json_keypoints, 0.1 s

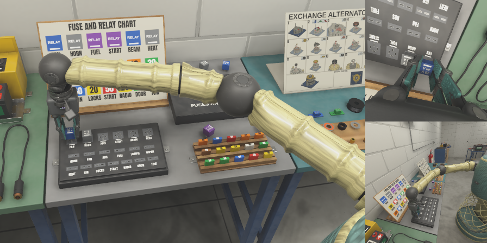R 917 205 884, 0 0 -100, 44 90 0, 27. Base. Camera 109 450 1747, 53 -46 -71, -60 -79 6
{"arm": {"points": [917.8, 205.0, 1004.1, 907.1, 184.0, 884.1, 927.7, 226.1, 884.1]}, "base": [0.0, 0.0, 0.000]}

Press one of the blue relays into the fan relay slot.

{"arm": {"points": [917.9, 205.2, 1003.0, 913.1, 196.2, 883.0, 921.9, 214.2, 883.0]}}
